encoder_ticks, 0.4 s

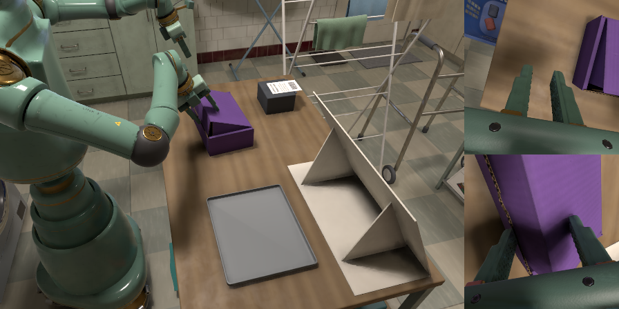R joints 69 26 -74 107 76 -112 18, 523 -84 112, 48 1 -87, 87 1 48, 60. L joints 77 37 -62 109 104 -125 105, 526 172 203, 35 0 -93, 1 -100 0, 22. Torso joints 344. Base. Camera 324 -924 726, 24 70 -68, 95 -32 0
2832,2346,1210,3268,2908,778,2254,60,2919,2469,1345,3285,3230,627,3243,22,344,0,0,2048

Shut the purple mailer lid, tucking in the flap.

2870,2309,1222,3128,3145,733,2202,60,2919,2469,1346,3285,3230,627,3242,22,344,0,0,2048
